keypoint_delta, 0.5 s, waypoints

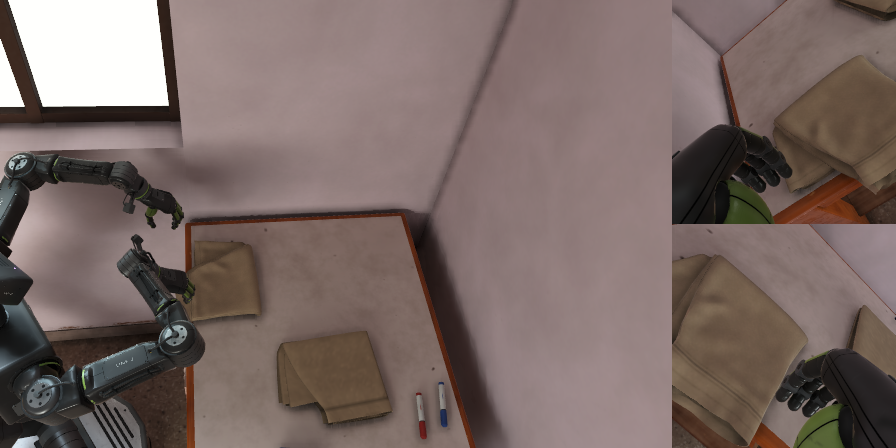R -288 1532 943, -7 100 -2, 95 7 30, 45, tips 15 17 124, 21 77 125, 4 77 125, -13 78 122, -27 79 109. L -347 1465 1146, -6 100 -4, -98 -7 -16, 45, tips 15 -17 124, 21 -76 125, 4 -77 126, -12 -78 122, -28 -80 109. Base. Camera 1673, 10 77 63, 99 -13 0

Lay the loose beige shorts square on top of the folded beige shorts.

R527496507480490496471502491t500500500m500500500r500500500l500500500 L516534516479492492484503507t500500500i500500500m500499499r500500500l500500500 B500500500
